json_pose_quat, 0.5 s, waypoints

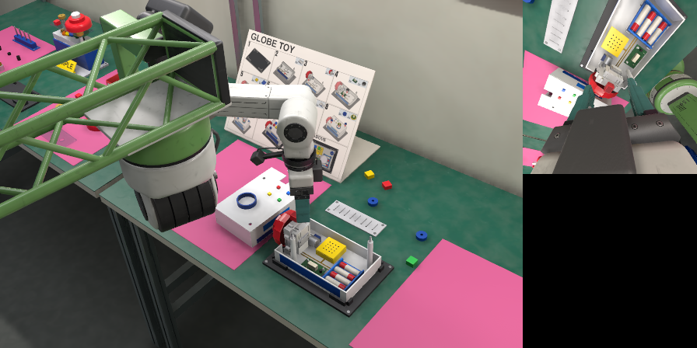R 655 90 140, 0 0 -100, -61 -79 0, 62. Base. Camera 25 -686 1068, 43 64 -64, 78 -62 -8
{"arm": {"position": [0.655, 0.090, 0.140], "rotation": [0.001, 0.947, -0.322, 0.001], "gripper": 0.062}, "base": [0.000, 0.000, 0.000]}

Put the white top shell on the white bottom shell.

{"arm": {"position": [0.631, 0.217, 0.128], "rotation": [0.002, 0.733, -0.680, 0.000]}}
